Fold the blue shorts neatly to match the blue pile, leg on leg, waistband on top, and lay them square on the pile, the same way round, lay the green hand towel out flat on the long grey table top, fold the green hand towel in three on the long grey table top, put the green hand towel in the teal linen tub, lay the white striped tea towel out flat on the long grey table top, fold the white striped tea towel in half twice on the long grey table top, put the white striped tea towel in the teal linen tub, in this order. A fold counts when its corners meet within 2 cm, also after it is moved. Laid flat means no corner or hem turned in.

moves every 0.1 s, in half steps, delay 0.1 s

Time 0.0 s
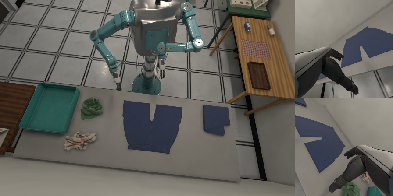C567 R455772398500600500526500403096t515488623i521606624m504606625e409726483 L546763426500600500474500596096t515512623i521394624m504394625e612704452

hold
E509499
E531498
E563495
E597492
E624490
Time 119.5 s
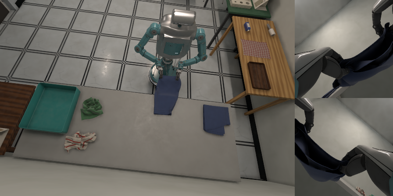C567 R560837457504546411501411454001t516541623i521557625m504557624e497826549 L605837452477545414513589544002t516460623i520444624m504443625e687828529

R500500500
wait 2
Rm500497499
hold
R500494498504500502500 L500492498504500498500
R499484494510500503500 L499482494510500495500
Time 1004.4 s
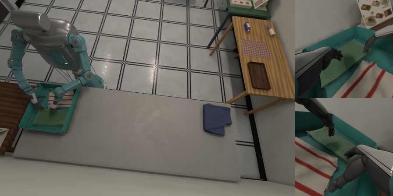C567 R265834374527596507505506400096t515488623i521606624m504606625e206789453 L298829364460590517525493597000t531406588i520392620m504394625e374795432

Lt488606534i501501501
Lt489603535i500504501
Lt486605534i500502501
Lt488606534i500504501
Lt489603535i500501501
Lt486605534i500503501
Lt488606534i500502501
Lt489603535i500504501
Lt486605534i501502501
Lt488606534i501503501
Lt489603535i501501501
Lt486605534i500503501
Lt488606534i500502501
Lt489603535i500504501
L500500500500500498500t486605534i500502501
R502500502502502500500 L507500505499498494500t488606534i500504501
R506500501502502498500 L511500513499496490500t489603535i500502501
R510498503502504498500 L518500522501494486500t486605534i500503501
R514498503502506498500 L522500526500492482500t488606534i501501501
R516500503504508498500 L529500532498490480500t489603535i501503501
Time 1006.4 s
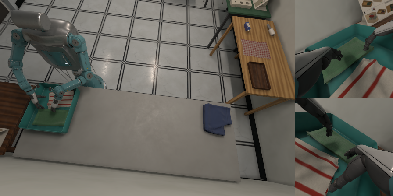C567 R267834375528596508504507400096t515488623i521606624m504606625e207789453 L301829367466593516522491597000t531406588i520392620m504394625e375796432

R518500504504508498500 L531502533498488476500t486605534i500502501
R518500504504508498500 L531502535498488476500t488606534i500504501
R516500505504508496500 L529502536498488476500t489603535i500502501
R518502504504506496500 L529506536498488476500t486605534i500503501
R518502504504506498500 L531510535498488474500t488606534i500501501
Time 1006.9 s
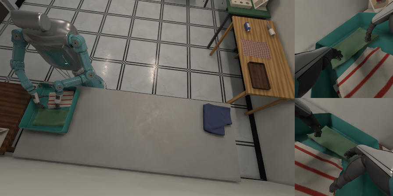C567 R271834376531595509496511401096t515488623i521606624m504606625e210791453 L309829376484598511510490599000t531406588i520393620m504394625e378798436

R518506504504508498500 L531518535498488474500t489603535i500503501
R518508504504508498500 L529524536496488476500t486605534i501502501
R516508505504506498500 L527526532496490478500t488606534i501504501
R514506503504506498500 L525526528496492480500t489603535i501502501
R512506503502506498500 L520524522497492484500t486605534i500504501
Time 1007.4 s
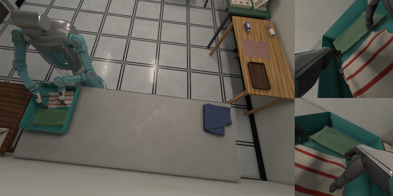C567 R276835377534594510491514401096t515488623i521606624m504606625e214793452 L318834384504600507497493600000t531406588i521392620m504394625e379800440

R508506501502504498500 L516518517497494488500t488606534i500501501
R504504502 L507510509t489603535i500503501
Lt486605534i500502501
L500500500t488606534i500504501
Lt489603535i500502501
Lt486605534i500503501
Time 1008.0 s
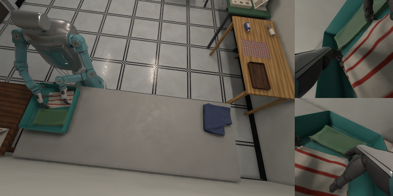C567 R278836377536593511488516402096t515488623i521606624m504606625e216794452 L322838388513599505492496600000t531406588i520393620m504394625e379801442

Lt488606534i501501501
Lt489603535i500504501
Lt486605534i500502501
Lt488606534i500504501
Lt489603535i501501501
Lt486605534i500503501
Lt488606534i501502501
Lt489603535i500504501
Lt486605534i500502501
Lt488606534i500503501
Lt489603535i500501501
Lt486605534i500503501
Lt488606534i501502501
Lt489603535i501504501
Lt486605534i500502501
Lt488606534i500504501
Lt489603535i500502501
Lt486605534i500503501
Lt488606534i500501501
Lt489603535i500503501
Lt486605534i501502501
Lt488606534i501504501
Lt489603535i501502501
Lt486605534i500503501
Lt488606534i500501500
Lt489603535i500503501
Lt486605534i500501500
Lt488606534i500503501
Lt489603535i500501501
Lt486605534i500503501
Lt488606534i501501501
Lt489603535i501504502
Lt486606535i501501501
Lt488606534i500504502
Lt490603535i500503501
R500502498 Lt487605534i500504501
R500506498 Lt488606534i500503501
R500506498 Lt489603535i500504501
R498506498 Lt486605534i500502500
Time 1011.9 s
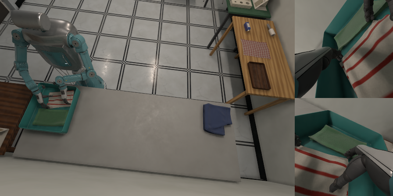C567 R278837377536593510488516402096t515488623i521606624m504606625e216794452 L322838388513599505492496600000t531406588i520393620m504394625e379801442

R498506498 Lt488606534i500503501
R500508498 Lt489603535i501501501
R500508500 Lt486605534i501502501
R500506500 Lt488606534i501501501
R500506500 Lt489603535i500504501
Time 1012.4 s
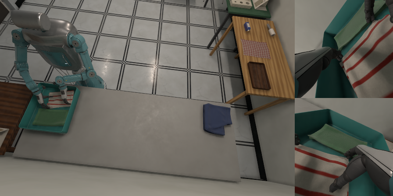C567 R278839377536593511488516402096t515488623i521606624m504606625e216794452 L322838388513599505492496600000t531406588i521392620m504394625e379801442

R500508500 Lt486605534i500502501
R500508500 Lt488606534i500504501
R500506500 Lt489603535i500501501
R500506500 Lt486605534i500503501
R500506500 Lt488606534i500502501
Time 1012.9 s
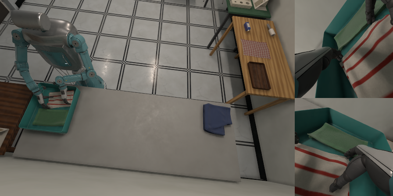C567 R278840377536593511488516402096t515488623i521606624m504606625e217795453 L322838388513599505492496600000t531406588i520392620m504394625e379801442

R500508500 Lt489603535i500504501
R500508500 Lt486605534i500502501
R500500500m500501500 Lt488606534i500503501
Rm500502500 Lt489603535i501501501
Lt486605534i500504501
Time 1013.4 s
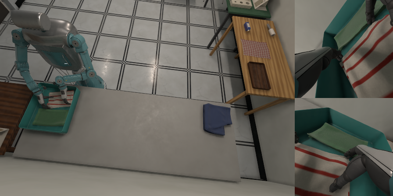C567 R278841377536593510488515402096t515488623i521606624m504606625e217795453 L322838388513599505492496600000t531406588i520392620m504394625e379801442

Lt488606534i501502501
Lt489603535i500504501
Lt486605534i500501501
Lt488606534i500503501
Lt489603535i500502501
R500504500 Lt486605534i500504501
Lt488606534i501502501
R500504502 Lt489603535i500503501
R500506502 Lt486605534i500501501
Lt488606534i500503501
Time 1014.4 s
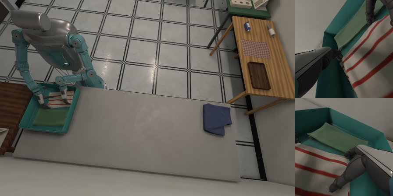C567 R278841377536593510488515402096t515488623i521606624m504607625e217795453 L322838388513599505492496600000t531406588i520392620m504394625e379801442

Rm500501501 Lt489603535i501502501
Lt486605534i500504501
Lt488606534i500502501
Lt489603535i500504501
Rm499501500 Lt486605534i501502501
Lt488606534i500503501
Lt489603535i500501501
Lt486605534i500503501
Lt488606534i501502501
Lt489603535i500504501
Rm499501500 Lt486605534i500502501
Lt488606534i500503501
Rm498500500 Lt489603535i501501501
Lt486605534i500504501
Lt488606534i500502501
Lt489603535i500504501
Lt486605535i501501501
Lt488606534i501503501
Lt489603535i500502501
Lt486605534i500504501
Rm499500500 Lt488606534i500502501
Lt489603535i500503501
L500502500t486605535i500501501
L500506500t488606534i500503501
L500508500t489603535i501502501
L500508498t486605534i500504501
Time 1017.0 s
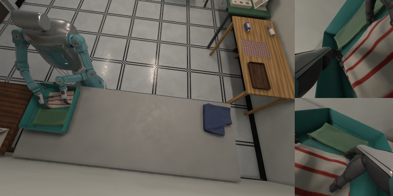C567 R278841377536593509488515402096t515488623i521606624m504607625e217795453 L322838388513599505492496600000t531406588i520392620m504394625e379802442

L500506498t488606534i500502501
L498506500t489603535i500504501
L498508500t486605535i501502501
L500508498t488606534i501503501
L500508498t489603535i500501501
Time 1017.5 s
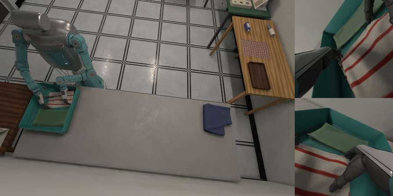C567 R278841377536593509488515402096t515488623i521606624m504607625e217795453 L322840388513599505492496600000t531406588i520393620m504394625e379802443

L500508500t486605534i500503501
L500506500t488606534i500502501
L500506500t489603535i500504501
L500508500t486605534i500502501
Rm500500501 L500508500t488606534i500503501
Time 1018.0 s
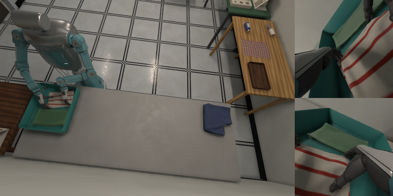C567 R278841377536593509488515402096t515488623i521606624m504607625e217795453 L322842388513599505492496600000t531406588i520392620m504394625e379802443

L500508498t489603535i501501502
L500508498t486605534i501504503
L498508500t488606534i501503503
R500508500 L500500500t489603535i500505503
Rm499499500 Lt485606535
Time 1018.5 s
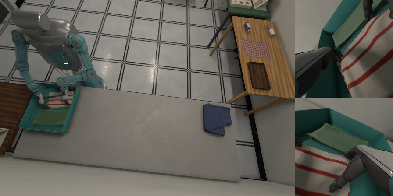C567 R278841377536593509488514402096t515488623i521606624m504607626e217795453 L321843388513599504492497600000t531406588i521390620m503394625e379802444

Lt487607534
R500506502 Lt489603536i500508504m501499501
Lt485606535
Rm499500500 Lt488607535i500509505
L500502500t489604536
Lt485606535i500510505
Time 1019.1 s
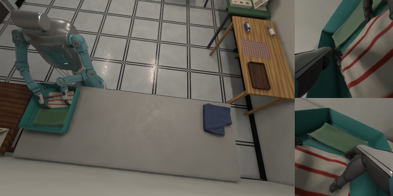C567 R278841376536593509488514402096t515488623i521606624m504606625e217795453 L322843388513599505492496600002t531406589i522384619m504393626e379802444

Lt487607535i499514507
Rm498500501 Lt489604535
Lt485606535m501501500
Lt486606535m501501499
L502504502t489604535
R498508502 L504502502t485606534
L504502502t486606534m500501500
L504502502t488606535
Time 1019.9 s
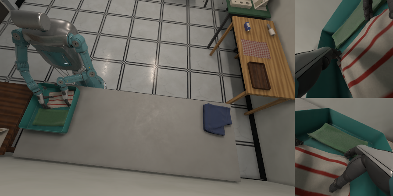C567 R278841376536593509488514402096t515488623i521606624m504606626e217795453 L322843388513599505492496600005t531406589i522378616m505393625e379802444

Rm499500500 L504502502t485607534m499501501
L504502502t486608534
L504502502t487607534
R500506500 L506504501t489604536
L506502501t486606535m499502501
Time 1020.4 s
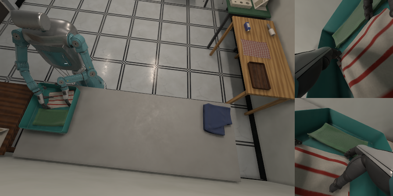C567 R278841377536593509488514402096t515488623i521606624m504606625e217795453 L323843389513599505493496600006t530406589i522378616m505393625e380802444

Lt487606535
Rm499501500 Lt488604535
R498506502 Lt485606534m499502500
Lt486606534
Lt488606534m499502500
Lt489604535
Lt486606535
Rm499500501 Lt486606535
Lt488604535
Lt485606535
Lt487606535
Lt488606535m500502501
Lt489604536
Lt486606535
Lt486606535
Lt489604535
Rm499500500 Lt485606534
Lt486606534
Lt488606534m500501500
Lt485607534
Lt486608534
Lt488607534
Lt489604535
Lt486606534
Lt486606534
Lt488606535
Rm498501500 Lt485607534
Lt486608534
Lt487607534
Lt489604536
Lt486606534
Rm499500500 Lt486606535
Lt488606535
Lt485607534
Lt486608534
Lt488607534
Lt489604536
Lt486606535
Lt486606535
Lt488606535
Lt485607534m499501501
Lt486608534
Lt487607534
Lt489604535
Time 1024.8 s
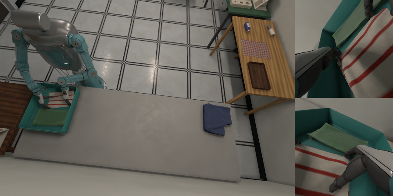C567 R278841377536593509488514402096t515488623i521606624m504607625e217795453 L323843389513599505493496600005t530406589i523378616m504394625e381802445

Lt486606534m500501500
Lt486606535
Lt488606535
Lt485607534
Rm498500501 Lt486608534
Lt488607534
Lt489604535
Lt486606534
Lt486606534m500501500
Rm499500500 Lt488606535
Lt485607534
Lt486608534
Lt488607534
Lt489604535
Lt486606534
Lt486606534
Lt488606535
Lt485607534
Lt486608534
Lt488607534
Lt489604536
Lt486606535
Lt486606535
Lt488606535
Lt485607534
Lt486608534
Lt488607534
Lt489604536
Lt486606535
Lt486606535
Lt488606535
Lt485607534
Lt486608534m499501501
Lt488607534
Lt489604536
Rm499500500 Lt486606535
Lt486606534
Lt488606534
Lt485607534m500501500
Lt486608534
Lt488607534
Lt489604535
Lt486606534
Lt486606534
Lt488606535
Lt485607534
Lt486608534m500501500
Lt488607534
Lt489604535
Lt486606534
Lt486606534
Lt488606535
Lt485607534
Lt486608534
Lt488607534
Rm498500501 Lt489604536
Lt486606535
Lt486606535
Lt488606535
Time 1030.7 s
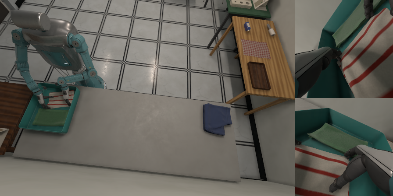C567 R278841376536593509488514402096t515488623i521606624m504606625e217795453 L324843389513599505493496600005t530406589i523378616m504394625e381802445

Lt485607534
Rm499500500 Lt486608534
Lt487607534
Lt489604536
Lt486606535
Lt486606535m500501501
Lt488606535
Lt485607534
Lt486608534
L502504500t488607534
Lt489604535
L504502500t486606534
L504502500t486606534
L506502499t488606535
Lt485607534m499501500
L504504500t486608534
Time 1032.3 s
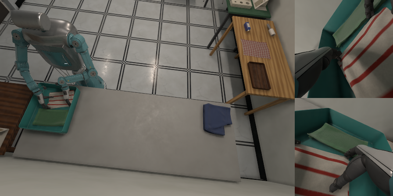C567 R278841376536593509488514402096t515488623i521606624m504606625e217795453 L324843389513599504493496600005t530406589i523378616m505394626e381802445

L504502500t488607534
L504502500t489604536m499501500
L504504500t486606534
Lt486606535
L502502500t488606535
Lt485607534
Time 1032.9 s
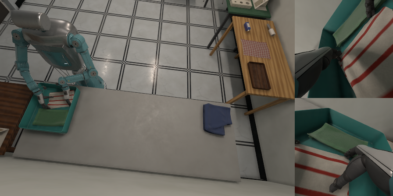C567 R278841376536593509488514402096t515488623i521606624m504606625e217795453 L325843389513599504493496600005t530406589i523378616m504394625e382802445

L502502500t486608534
Lt487607534
Lt489604535
Lt486606534
Lt486606534m499500500
Lt488606534
Lt485607534
Lt486608534
Lt488607534
Lt489604536
Rm499500500 Lt486606535
Lt486606535
Lt488606535
Lt485607534m499500501
Lt486608534
Lt487607534
Lt489604535
Rm498500500 Lt486606534
Lt486606535
Lt488606535m499500500
Lt485607534
Lt486608534
Lt488607534
Lt489604536
Rm499500501 Lt486606535
Lt486606535
Lt488606535
Lt485607534m500500499
Lt486608534
Lt487607535
Lt489604535
Lt486606535
Rm498500500 L500502500t486606535
Lt488606535m500501501
Lt485607534
Lt486608534
Lt488607534
Lt489604536
Lt486606535
Lt486606535
Lt488606535m499501501
Lt485607534
Lt486608534
Lt487607534
Lt489604535
Lt486606534
Rm499500501 Lt486606534
Lt488606535
Lt485607534
Rm499500500 Lt486608534
Lt488607534
Lt489604536
Lt486606535m500501500
Lt486606535
Lt488606535
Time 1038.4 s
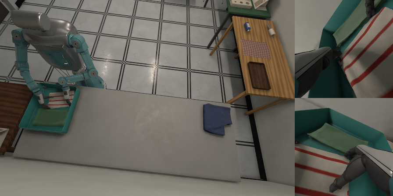C567 R278841377536593509488514402096t515488623i521606624m504606625e217795453 L325843389513599504493497600005t530406589i523378616m504394626e382802445

Lt485607534
Lt486608534
Lt487607534
Lt489604536
Lt486606535
Lt486606535
Lt488606535m499500500
Lt485607534
Lt486608534
Lt488607534
L502502500t489604536
L504502500t486606535m500501500
L504504500t486606535
L504504500t488606535
L504502500t485607534
L504502500t486608534
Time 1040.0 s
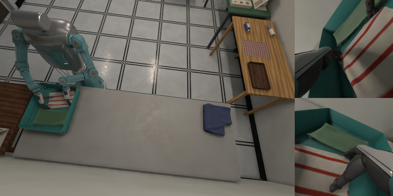C567 R278841377536593509488514402096t515488623i521606624m504606625e217795453 L326843389513599504493497600005t530406589i523378616m504394625e383802445

L504504500t487607534
L504504500t489604536
Rm498500500 L504502500t486606535
L504502502t486606535
L504504502t488606535
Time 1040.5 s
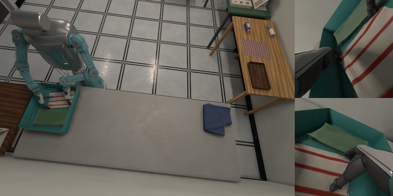C567 R278841377536593509488514402096t515488623i521606624m504606625e217795453 L327843389513599504493497600005t530406589i523378616m505394625e384802446

L504504500t485607534
Lt486608534m499501501
Lt487607534
Lt489604535m498501501
R498508500 Lt486606535
Lt486606535
Lt488606535
R498506502 Lt485607534
Lt486608534
Lt487607535
Lt489604536
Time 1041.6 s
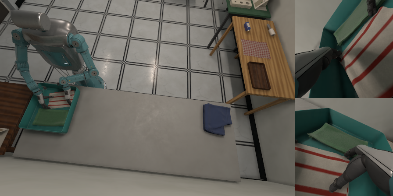C567 R278841377536593509488514402096t515488623i521606624m504606625e217795453 L327843389513599504493497600005t530406589i523378616m504394625e384802446

Lt486606535
Lt486606535
Lt488606535
Lt485607534m500501500
Lt486608534
Lt487607534
Rm499500501 Lt489604536
Lt486606535
Lt486606535
Lt488606535m499501501
Lt485607534
Lt486608534
R500508500 Lt487607534
Rm498500500 Lt489604536
Lt486606535
Lt486606535
Lt488606535
Lt485607534
Lt486608534
Rm499501500 Lt487607534
Lt489604535
Lt486606534
Lt486606534m499501500
Lt488606535
Lt485607534
Rm499502500 Lt486608534
Lt487607534
Lt489604536
Lt486606535
Lt486606535
Lt488606535
Rm498502500 Lt485607534
Lt486608534
Lt487607534
Lt489604536
Lt486606535
Lt486606535
Lt488606535
R500500500500500500500 Lt485607534
R498500500502500500500 Lt486608534
R498498500 Lt487607534m499501501
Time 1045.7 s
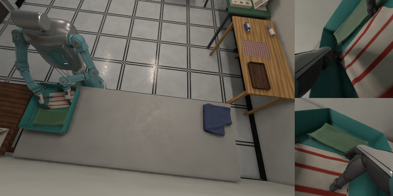C567 R278841377536593509488514402096t515488623i521606624m503607625e217795453 L327843389513599504493497600005t530406589i523378616m504394625e384802446

R498494498504502502500m500501500 Lt489604536
R498488498 Lt486606535
R500482498m501499500 Lt486606535
R498482500 Lt488606535
R496482500 Lt485607534m500501500
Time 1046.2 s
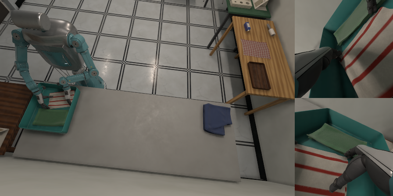C567 R277839376535593510487516402096t515488623i521606624m503608625e217795452 L327843389513599504493497600005t530406589i523378616m504394626e384802446

R494484501 Lt486608534
R492484501 Lt487607534
R490486501m500499500 Lt489604536
R486490501 Lt486606535
R484492501 Lt486606535
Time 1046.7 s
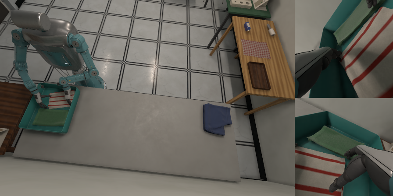C567 R276834377535593510487516402096t515488623i521606624m504607625e215793452 L327843389513599504493497600005t530406589i523378616m504394625e384802446

R484492503 Lt488606535
R484494503 Lt485607534m501500501
R482496504 Lt486608534
R482496504 Lt487607535
R484498501 Lt489604535
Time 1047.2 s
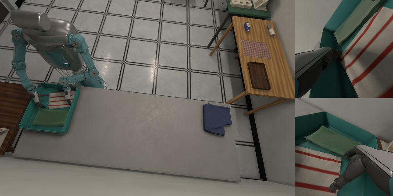C567 R272832377535593510487516402096t515488623i521606624m504606625e211792454 L327843389513599504493497600005t530406589i523378616m504394625e384802446

R486500501 Lt486606534
R488500501 Lt486606535m500501500
Lt488606535
R498500500 Lt485607534
Lt486608534
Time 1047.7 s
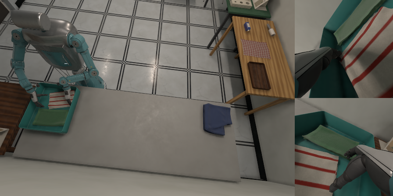C567 R268832378535593510487516402096t515488623i521606624m504606625e209792455 L327843389513599504492497600005t530406589i523378616m504394625e384802446

Lt487607534
Lt489604536
Lt486606534
L500500500500500500500t486606535
L500498500t488606535
L500496500502500502500t485607534
L500492500t486608534
L500486500502500500500t487607534m499500500
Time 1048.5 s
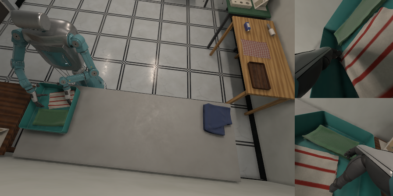C567 R268832378535593510487516402096t515488623i521606624m504606625e209792455 L327843389512599505492496600005t530406589i523378616m504394626e384802446

L500484498t489604536m500499500
L498482498t486606535
L498482498t486606535
L498482496t488606534i498516507
L497484494t485606534i498516507
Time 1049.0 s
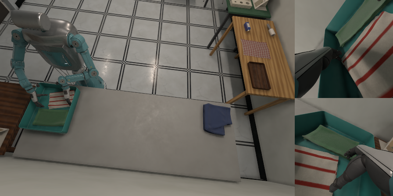C567 R268832378535593510487516402096t515488623i521606624m504606625e209792455 L327838389513599505492496600005t530406589i523378616m504394626e384802445

L497484494t486607533i498516506
L497484494t488606534
L497484494t489602535i499515504
L497486492t486605534i500507500
L497490492t487604534i500502499
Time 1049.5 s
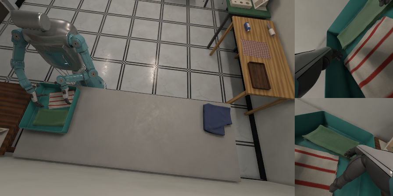C567 R268832378535593510487516402096t515488623i521606624m504606625e209792455 L326834387513599505493496600000t530406588i521390620m504394626e383801443

L497492494t489602535i500503500
L498494496t486605534i500499499
Lt487604534i500504501
Lt489602535
L500500500t486605534
Lt487604534i500503501
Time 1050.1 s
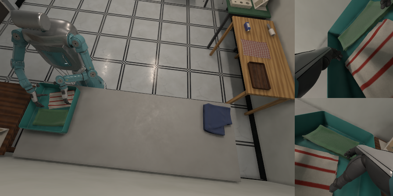C567 R268832378535593510487516402096t515488623i521606624m504606625e209792455 L326832386513599505492496600000t530405588i521392619m504394626e382800441

Lt489602535i500499500
Lt486605534i500502501
Lt487604534i501500500
Lt489602535
Lt486605534i500501500
Lt487604534
Lt489602535
Lt486605534
Lt487604535
Lt489602535
Lt486605534
Lt487604535
Lt489602535
Lt486605534
Lt487604535
Lt489602535
Lt486605534
Lt487604535
Lt489602535
Lt486605534
Lt487604535
Lt489602535
Lt486605534
Lt487604535
Lt489602535
Lt486605534
Lt487604535
Lt489602535
Lt486605534
Lt487604535
Lt489602535
Lt486605534
Lt487604535
Lt489602535
Lt486605534
Lt487604535
Lt489602535
Lt486605534
Lt487604535
Lt489602535
Lt486605534
Lt487604535
Lt489602535
Lt486605534
Lt487604535
Lt489602535
Lt486605534
Lt487604535
Lt489602535
Lt486605534
Lt487604535
Lt489602535
Lt486605534
Lt487604535
Lt489602535
Lt486605534
Lt487604535
Lt489602535
Lt486605534
Lt487604535
Lt489602535
Lt486605534
Lt487604535
Lt489602535
Lt486605534
Lt487604535
Lt489602535
Lt486605534
Lt487604535
Lt489602535
Lt486605534
Lt487604535
Lt489602535
Lt486605534
Lt487604535
Lt489602535
Lt486605534
Lt487604535
Lt489602535
Lt486605534
Lt487604535
Lt489602535
Lt486605534
Lt487604535
Lt489602535
Lt486605534
Lt487604535
Lt489602535
Lt486605534
Lt487604535
Lt489602535
Lt486605534
Lt487604535
Lt489602535
Lt486605534
Lt487604535
Lt489602535
Lt486605534
Lt487604535
Lt489602535
Lt486605534
Lt487604535
Lt489602535
Lt486605534
Lt487604535
Lt489602535
Lt486605534
Lt487604535
Lt489602535
Lt486605534
Lt487604535
Lt489602535
Lt486605534
Lt487604535
Lt489602535
Lt486605534
Lt487604535
Lt489602535
Lt486605534
Lt487604535
Lt489602535
Lt486605534
Lt487604535
Lt489602535
Lt486605534
Lt487604535
Lt489602535
Lt486605534
Lt487604535
Lt489602535
Lt486605534
Lt487604535
Lt489602535
Lt486605534
Lt487604535
Lt489602535
Lt486605534
Lt487604535
Lt489602535
Lt486605534
Lt487604535
Lt489602535
Lt486605534
R498498500500498500500 L500498500t487604535
R498492498498496498500 L498492496500502502500t489602535
R495484494498494498500 L495482492500504504500t486605534
R493476493496492498500 L491472487503504508500t487604535
R491472491496490496500 L488466483505506510500t489602535
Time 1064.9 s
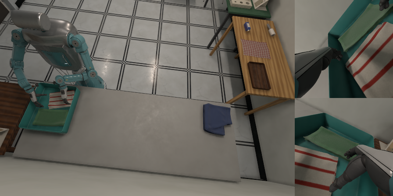C567 R267830378536593510490515402096t515488623i521606624m504606625e208791455 L325831385511599505494496600000t531406588i521392619m504394626e382800441

R487468487493486495500 L486460479505508512500t486605534
R482466483493484495500 L484458475503508514500t487604535
R478468482491482493500 L483460469503510516500t489602535
R476474480491480491500 L483466467504510518500t486605534
R472476478491480491500 L483468465504510518500t487604535e498482476
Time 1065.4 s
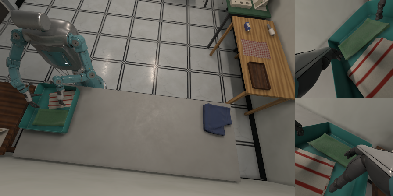C567 R263821374539592510505508400096t515488623i521606624m504606625e203787454 L321820379499600509503491600000t530406588i521392619m504394626e380797435

R472478478491480491500 L481470466504510518500t489602535
R470482481489480491500 L483472465504510518500t486605534
R470484479489480491500 L483476467504510520500t487604535
R468488479489480489500 L483480465502508520500t489602535
R468490479489482489500 L483484465502508518500t486605534
